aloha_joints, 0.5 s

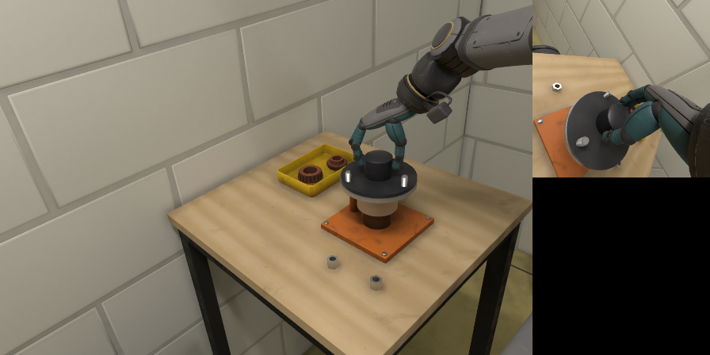R joints -93 32 -110 124 69 52 -71, 449 38 136, 1 0 -100, 93 36 1, 43, tips 14 10 105, 21 66 106, 6 66 106. Torso joints 447. Base. Camera 67 562 504, 69 -52 -51, -65 -75 -12
[-1.630, 0.560, -1.922, 2.167, 1.207, 0.910, -1.235, 0.54, 0.014, 0.010, 0.105, 0.021, 0.066, 0.106, 0.006, 0.066, 0.106, 0.447, 0.000, 0.000, 0.000]

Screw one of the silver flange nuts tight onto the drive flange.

[-1.656, 0.594, -2.008, 2.094, 1.149, 1.011, -1.156, 0.79, 0.013, 0.001, 0.105, 0.020, 0.078, 0.106, 0.006, 0.078, 0.106, 0.447, 0.000, 0.000, 0.000]
